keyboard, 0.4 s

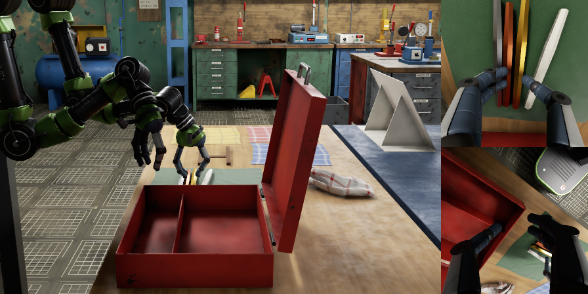R -185 401 1299, 0 100 -1, -63 0 78, 43, tips 0 -30 145, 12 30 147, -12 30 147. L -92 510 1546, 0 100 0, 100 0 -2, 23, tips 0 21 145, 12 -19 146, -12 -19 146. Base. Camera 545, 0 27 96, 100 0 0

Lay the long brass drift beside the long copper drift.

L> d11 r5 z2 index 0 -1 0
